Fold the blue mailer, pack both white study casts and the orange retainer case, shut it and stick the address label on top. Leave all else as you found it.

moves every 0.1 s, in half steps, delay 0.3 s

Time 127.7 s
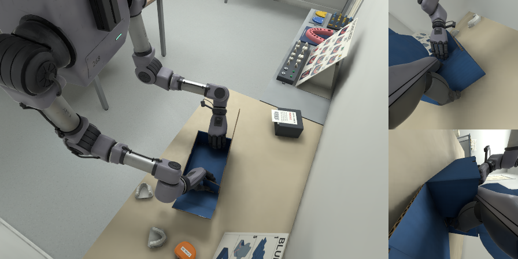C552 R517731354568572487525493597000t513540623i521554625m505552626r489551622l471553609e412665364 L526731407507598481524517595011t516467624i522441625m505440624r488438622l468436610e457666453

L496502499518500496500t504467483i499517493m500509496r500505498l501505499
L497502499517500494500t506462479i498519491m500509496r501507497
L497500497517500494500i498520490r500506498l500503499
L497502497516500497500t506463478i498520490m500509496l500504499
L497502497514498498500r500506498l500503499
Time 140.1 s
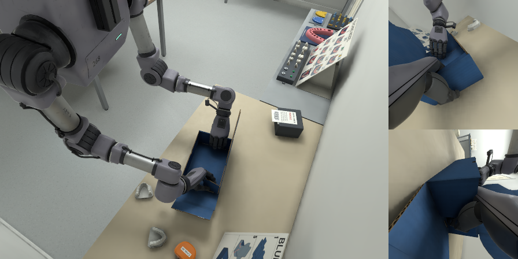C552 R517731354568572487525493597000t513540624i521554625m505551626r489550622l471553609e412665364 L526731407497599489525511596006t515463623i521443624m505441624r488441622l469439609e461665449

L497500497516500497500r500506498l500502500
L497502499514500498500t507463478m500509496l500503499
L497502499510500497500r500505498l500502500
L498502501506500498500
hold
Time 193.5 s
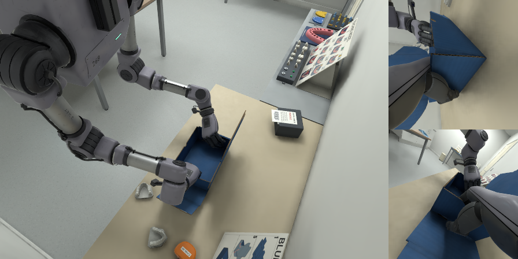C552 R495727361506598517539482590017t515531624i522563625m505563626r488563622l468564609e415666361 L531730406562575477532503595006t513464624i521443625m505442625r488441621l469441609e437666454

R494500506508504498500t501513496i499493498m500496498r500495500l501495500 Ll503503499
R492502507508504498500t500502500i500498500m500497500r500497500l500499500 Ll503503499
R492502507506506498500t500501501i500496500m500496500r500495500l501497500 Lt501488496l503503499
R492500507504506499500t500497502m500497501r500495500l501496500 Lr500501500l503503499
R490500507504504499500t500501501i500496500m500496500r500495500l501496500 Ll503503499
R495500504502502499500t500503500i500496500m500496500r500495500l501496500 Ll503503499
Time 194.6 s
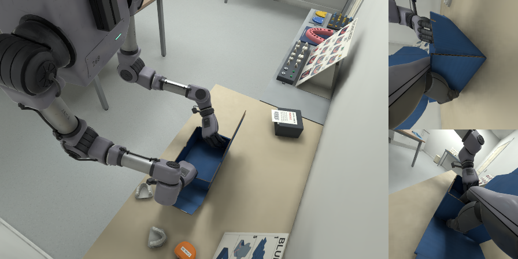C552 R493727364509597522543476587003t515535625i521553625m505553625r489553622l470554609e411665361 L531730406562575477532503595006t513464624i521443625m505442625r488441621l470441609e437666454

Rt507540476r501492496 Ll503502499
Rt507539477i498480489m500489494r501491496l500499500 Ll503503499
R504502501498500507500r501491496 Ll503503499
R506506500498500513500 Ll503502499
R509508501499500515500 Lr500501500l503502499
R506510500500498515500 Ll503502499
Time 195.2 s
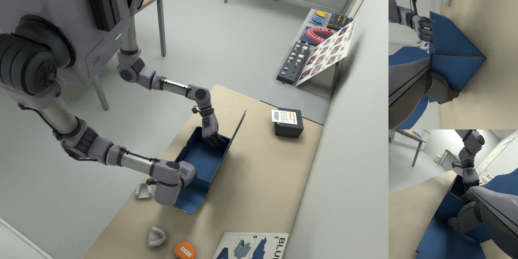C552 R493728364509597522543476587000t514540623i521551624m505553624r489554622l471551609e411666361 L531730406562575477532503595006t513464624i521443625m505442625r488441621l470441609e437666454

R506510500502498512500 Ll503501500
R506510500500500513500 Li500503498l503501500
Li500503499l503501500
R503504503499500504500 Ll503503499
R503504501501500502500 Lt502487496i500501500l504503499
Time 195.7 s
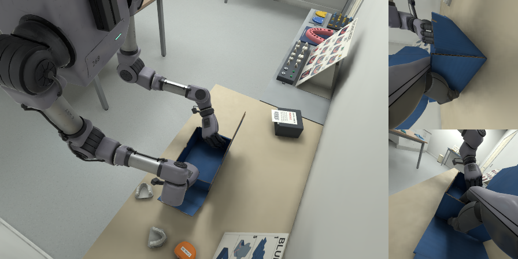C552 R493729363498598521543482588000t514540623i521551624m505552624r489553621l471550609e417666361 L531730406562575477531503595006t513464624i521444625m505443625r488441621l469441609e437666454

Ll504503499
R501502502 Ll504502499
Ll504502499
R503502501 Ll504502499
R508502498500498500500 Ll504501500
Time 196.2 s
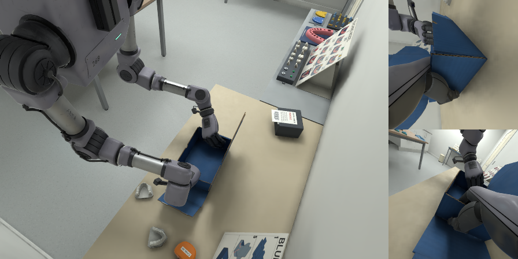C552 R494730363493598521544484589000t514540623i521551624m505552624r489552621l471550609e419665360 L531730406562575478531502595006t513465624i521445624m505443625r488441621l470441609e437666454

R513502494500494500500 Ll504501500
R520502489500490500500 Ll504502499
R521502487501488502500t508538477i498479488m500491495 Ll504502499
R524500484500488500500 Li500502499l504502499
R522500484500490500500 Ll503499500
R515500489500492500500 Lt503485495
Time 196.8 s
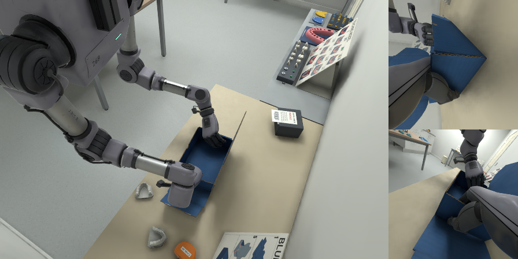C552 R496731362492598520539484591000t514540623i521552624m505552623r489552621l471550609e422666359 L531730407563575478530502595007t513466625i521445624m505443624r488442621l470443609e437666454

R512502492500494500500
R506504494
R507506496 Lt503483495
R505510496
R505510496
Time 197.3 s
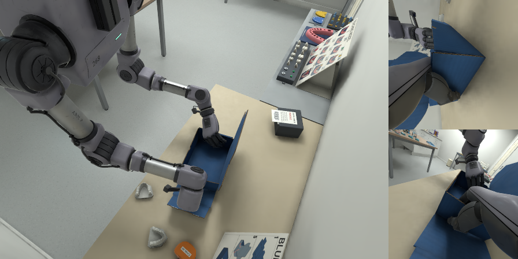C552 R500731360490598520532484593000t515540623i521552625m505551623r489550621l471550609e429665355 L532730407563575479529502596008t513469625i521447623m505444624r488442621l470443609e436666453

hold
R503508497
hold
R499500498500500500500 L499500498500500500500
Rt505537478i498477487m500491496
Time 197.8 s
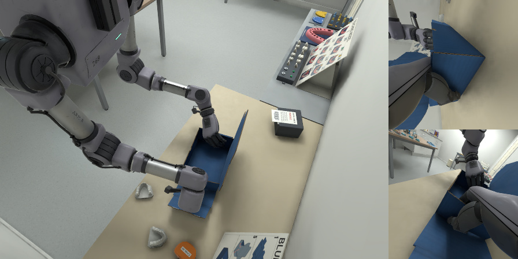C552 R500731359490597520532484593000t516541623i521552625m505552623r489551621l471550609e430665354 L532730407563575479529502596008t514469625i521447623m505444624r488442621l470443609e436666453

hold
Lt502487496
Li500502499
hold
R503506501
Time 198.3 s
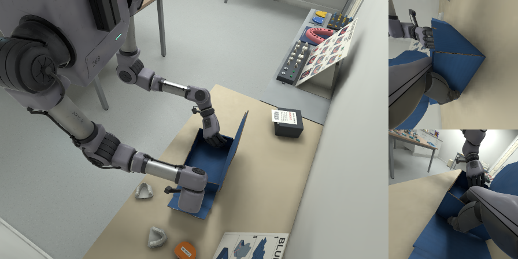C552 R500731359490597520532484594000t515540623i521552624m505552624r489551621l471550609e430665354 L532729406563575481528501596006t514466625i521446624m505444624r488442621l470443609e436666452

R504510501
R504510501499502498500
R504510501 Li500501500
Rt506539476i498479489r500495498 Lt501486496
hold
L496502501t501485496i500502499
L501502504500506500500t503473489i499509496m500503498r500502499
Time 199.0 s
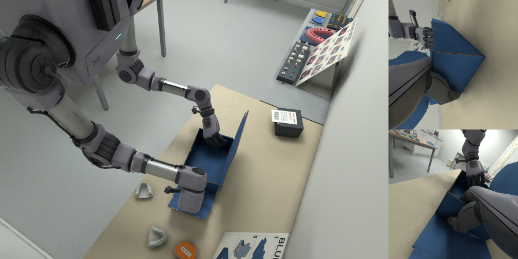C552 R500731359490597520532484593000t515541623i521552624m505552624r489551621l471550609e430665354 L532730406563575481528501596006t514466625i521446623m505444624r488442621l470443609e436666452

L509502508504508499500t506460479i499516492m500507496r500504499l500501500
L511502509503508497500t507456475i499518491m500509496
Lt507457475i498519490m500509496r500503499
Li498520490r500504499l500501500
hold
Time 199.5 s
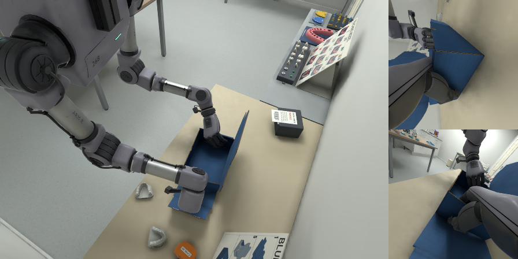C552 R500731359491598520532484593000t515541623i521553625m505552624r489552621l471550609e430665354 L533730407563576481530499595004t514464624i521446623m505445623r488443620l470443609e437666452

Ll500502500
Lr500504498
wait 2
R498508501t504526487i499485493m500493497r500496498
R498506501t501506498i500496499m500498500r500499500 Li498521489l500502499
R500504500t500499500i500501500m500501500r500501500
R501502502t499500500i500499500m500500499
R501500502i500500499m500500499l500501500
R502498499499500498500t499500500r500501500l500502500 Lt507458476l499500500
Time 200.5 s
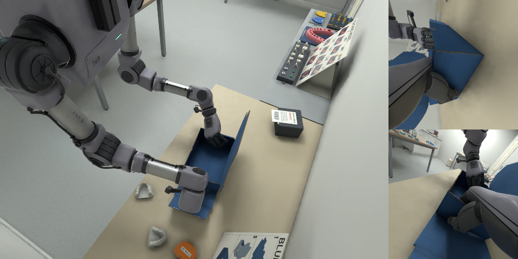C552 R501731359491598520532484593000t515541623i521554625m505553625r489552622l471550609e430665354 L534730407563576482531498595003t514463624i521446624m505445624r488444620l470445609e438666452

R510492497494504489500t500497500i500503500m500503500r500503500l499504500
R518486492489508478500i500502500r500503500
R524484490484508471500t499492500i501506500m500507500r499507500l499505500
R524488490484506469500t500491501i501508500m500509501r499509500l498508500 L501502502
R523494493486504471500m500507501r499509500l498512500
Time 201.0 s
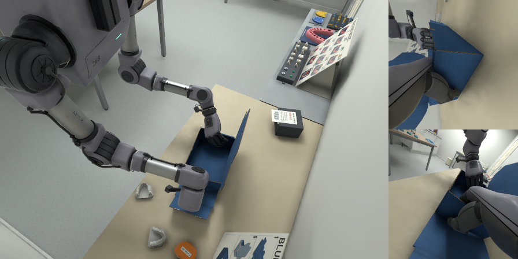C552 R502730359496598518533485593003t515539623i521557625m505556624r489555622l471553609e429665355 L534729408563575481531498595003t514464624i521446624m505445623r488445620l470444609e438666453

R523498493488504468500t500497501i500502500m500502500r500504500l499507500
R525500492490506468500t500498501i500501500m500501500r500502500l499505500
R525502492492506469500
R522502491492504469500
R520502491491504473500
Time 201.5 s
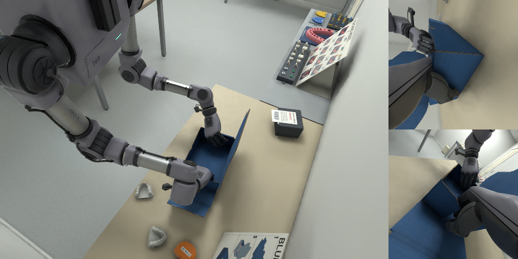C552 R509728356520598506534487593020t515530624i522565625m505564625r488565622l468564609e423665360 L534730408563575480532499595003t514463624i521446624m505445624r488444620l470444609e439666453

R513502496494504481500t500501500
R508500499497502490500
hold
hold
hold
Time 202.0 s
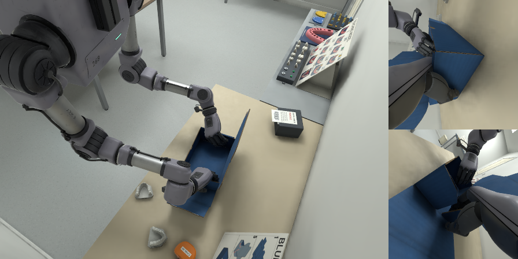C552 R516728354544590498535485593021t515529625i522565625m505565625r488565622l468566609e418665361 L534730408563575480532499595003t514463624i521446624m505445624r488444620l470444609e439666453

Rt500502500i500497500m500497500r500497500l501497500
R499500503t500506499i500498500m500499500r500495500l501495500
R499498503502502499500t502520493i499491497m500495498
R499498503504502499500t500502500i500499500m500498500r500498500l500499500
R499500503504502499500t500500501i500497501m500496501r500496500l501497500
R499500503504502499500t499490503i500501502r500495500l500499500
R499498503504502499500i500497500m500496500r500495500
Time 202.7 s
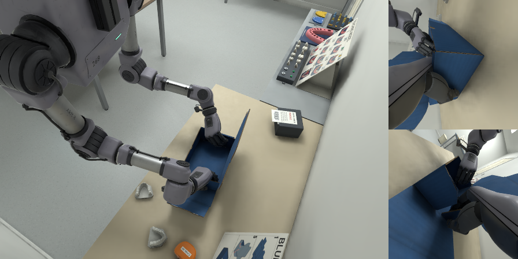C552 R515728354544590499535484592005t516540622i522559624m505561624r488561622l469562609e418665362 L534730408563575480532499595003t514463624i521446624m505445624r488444620l470444609e439666453

Ri499494500m500494500r500494500l500501500
R500500500502500499500r501494500
Ri500495500m500495500r500499499
Rt501506499i500496499m500498499r500497499l500499500
Rt502523492i499489495m500495497r500495498l500498500
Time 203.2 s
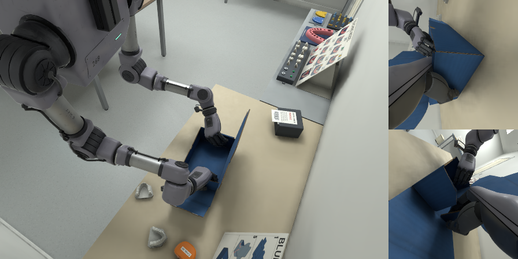C552 R515727355545589500536482591009t515532624i521557626m505556626r489555622l469561609e417666361 L534730408563575480532499595003t514463624i521446624m505445624r488444620l470444609e439666453

Rt505537482i499482491m500492495r500494498l500497499
Rt506540477i498481489m500489494r501491496l500497499
Rt506537479m500489494l500497499 Lt507459477i498522488l500501500
Rt506537479i498480489m500487493r501491496l500499500
R499502498499502498500t506536479i498479489
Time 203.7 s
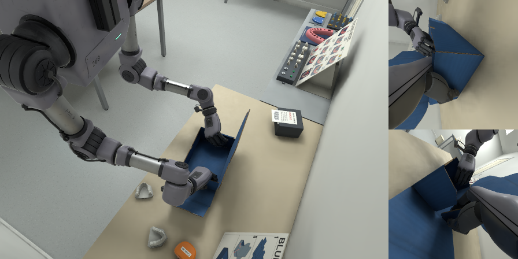C552 R515728355545589501536481592000t515538623i521550624m505552625r489555623l469560609e417666361 L534730408563575480532499595003t514463624i521446624m505445624r488444620l470444609e439666453

R499508498498502494500
R497512499497504490500
R496514499496504487500 Ll500502499
R494516502495504485500
R494518500494504487500i498478488l499498500
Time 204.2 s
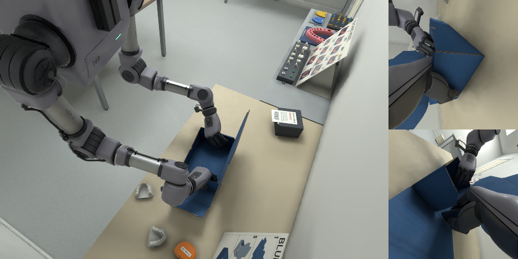C552 R515728355547588500535481592000t515539623i521550624m505552625r489554622l469559609e416666361 L534730408563575480532499595003t514463624i521446624m505445624r488444620l470444609e439666453

R496518499
R497514499499502496500
Rl499498500
Rt507535480r501491496l499498499
Rl499497499
